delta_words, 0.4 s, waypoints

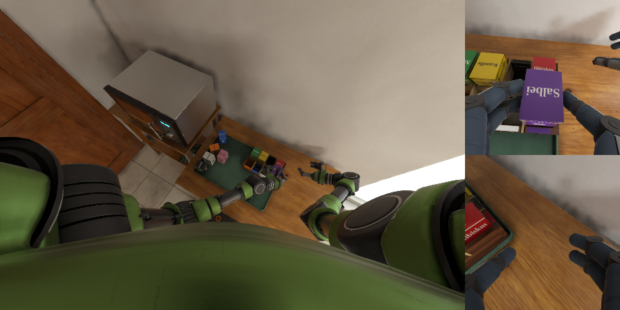R 436 913 326, -24 69 68, 94 0 34, 66, tips 0 -42 145, 12 41 146, -12 41 146. L 247 880 286, 38 66 65, 86 1 -51, 42, tips 0 29 145, 12 -29 146, -12 -29 146. Base. Head 5 66. Camera 1017, 0 91 41, 100 0 0

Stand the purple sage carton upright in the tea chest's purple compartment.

R right 0 open 1t500500500i500500500m500500500 L down 9 tipaway 0 close 15t500495499i500505499m500505499
